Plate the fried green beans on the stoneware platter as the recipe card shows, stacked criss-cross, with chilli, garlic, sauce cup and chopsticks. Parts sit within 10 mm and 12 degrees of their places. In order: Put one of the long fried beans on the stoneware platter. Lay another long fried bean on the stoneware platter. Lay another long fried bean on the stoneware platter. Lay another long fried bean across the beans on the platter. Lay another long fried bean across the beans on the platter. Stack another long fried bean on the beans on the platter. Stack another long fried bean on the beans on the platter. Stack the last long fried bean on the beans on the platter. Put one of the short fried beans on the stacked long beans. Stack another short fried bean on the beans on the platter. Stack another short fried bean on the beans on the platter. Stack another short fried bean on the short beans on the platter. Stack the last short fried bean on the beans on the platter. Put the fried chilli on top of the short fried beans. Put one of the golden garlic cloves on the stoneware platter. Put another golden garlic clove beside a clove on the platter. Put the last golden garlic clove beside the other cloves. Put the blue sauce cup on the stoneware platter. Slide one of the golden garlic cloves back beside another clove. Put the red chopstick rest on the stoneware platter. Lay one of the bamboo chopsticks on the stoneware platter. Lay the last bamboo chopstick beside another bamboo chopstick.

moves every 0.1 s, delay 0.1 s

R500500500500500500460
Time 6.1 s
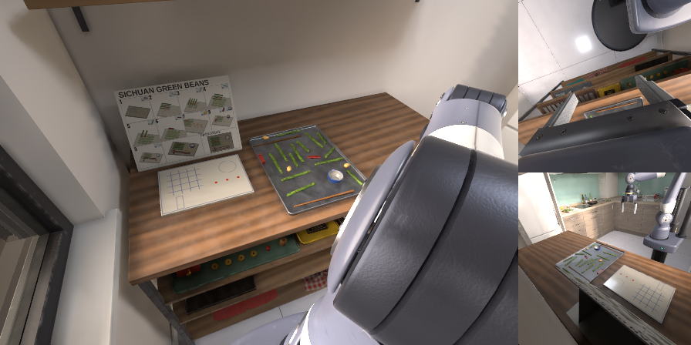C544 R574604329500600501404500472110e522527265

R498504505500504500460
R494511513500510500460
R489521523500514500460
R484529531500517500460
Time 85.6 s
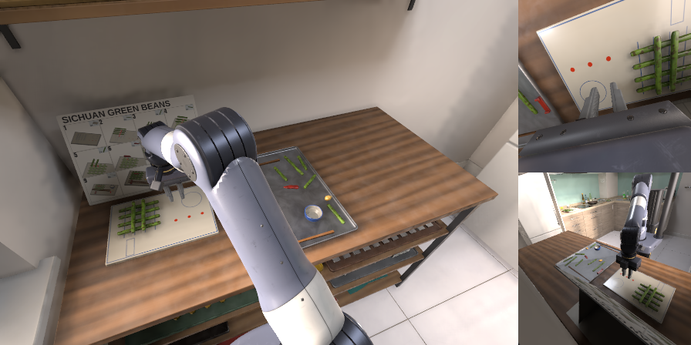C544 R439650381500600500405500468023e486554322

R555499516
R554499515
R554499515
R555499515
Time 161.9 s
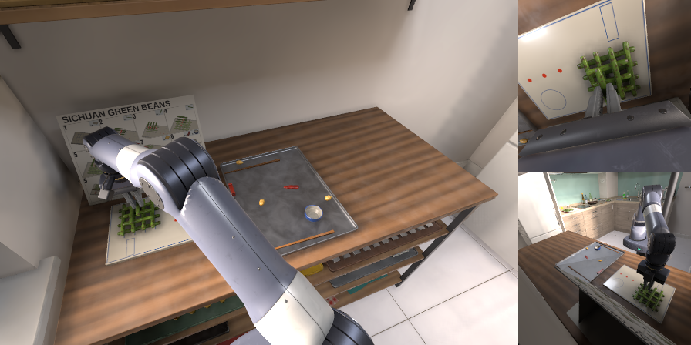C544 R409649373500600500405500469010e470566320

R502499500
hold
hold
R501506499
R501513498
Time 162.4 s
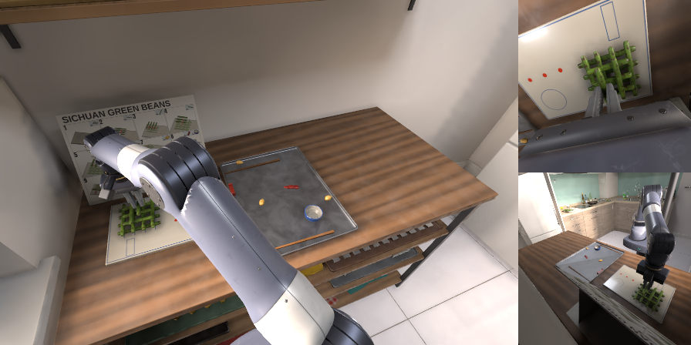C544 R409649373500600500405500469010e470566320

R501514498
R501509499
R501506499
R501505499
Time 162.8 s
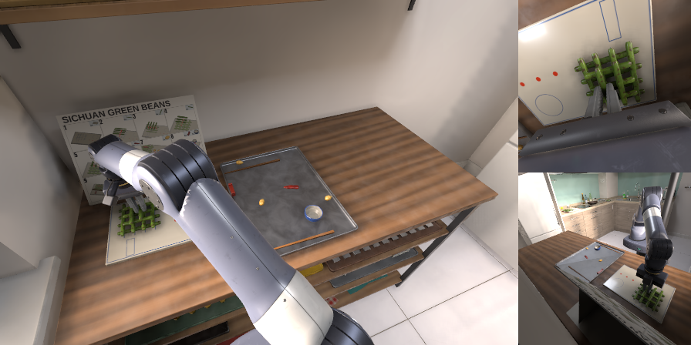C544 R409655373500600500405500469010e469568321

hold
hold
hold
R502499500499499500507
hold
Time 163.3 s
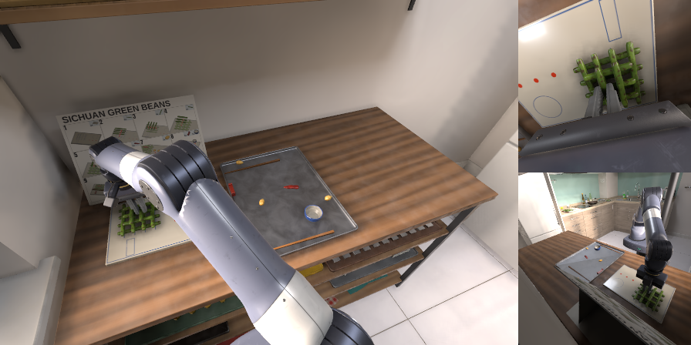C544 R409656373500600500405500469010e469569321

hold
hold
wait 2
R501487499
R503477500501500501509
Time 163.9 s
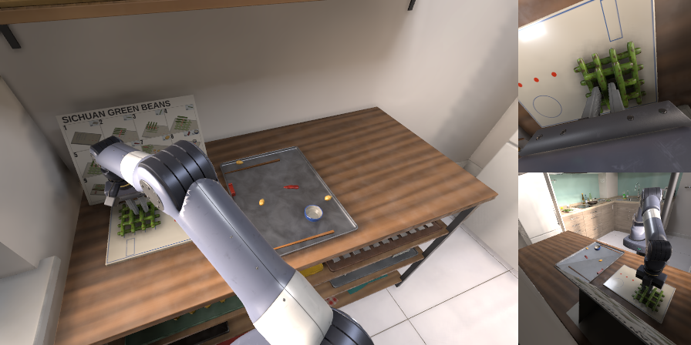C544 R409656373500600499405500468017e469569321

R517479504501496501500
R534488508500490500500
R546493511500487500500
R551496513500485500500
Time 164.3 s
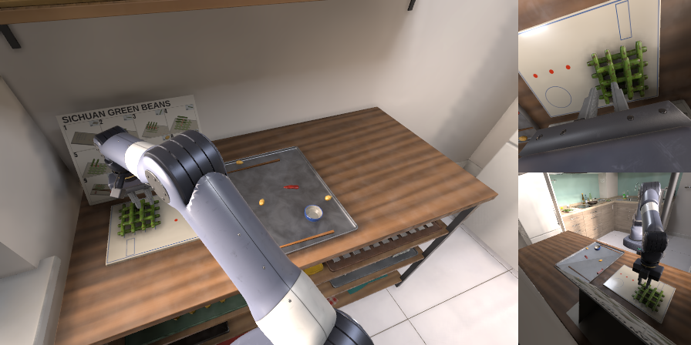C544 R416649375500600500408500462026e474562320

R551498513500485500500
R552499513500485499500
R552499513500485499500
R553499513500485500500
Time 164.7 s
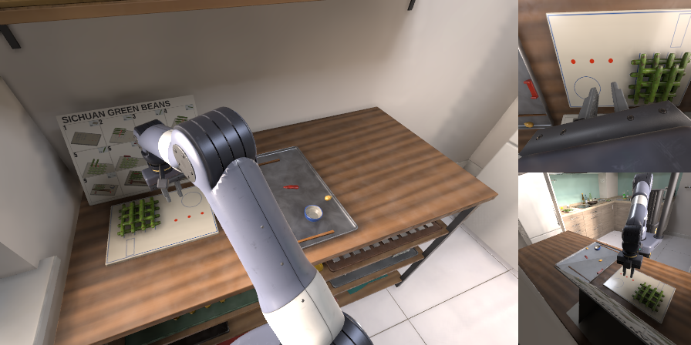C544 R438648380500600500418500442026e486553321

R552499512500485500500
R551499512500485500500
R553499513500484500500
R552499513500484500500
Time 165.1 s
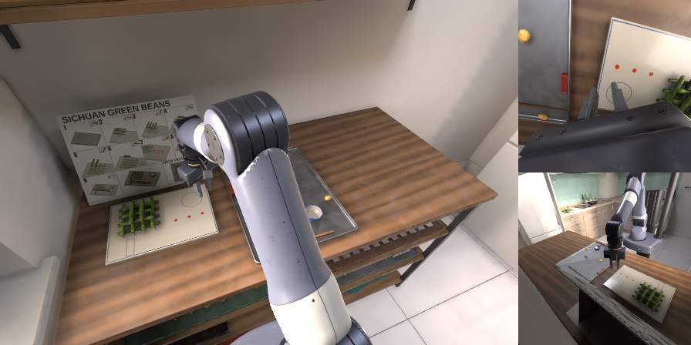C544 R460648386499600500434500425026e498548322

R552499513500485499500
R551500513500485499500
R551499513500485500500
R552499513500485500500
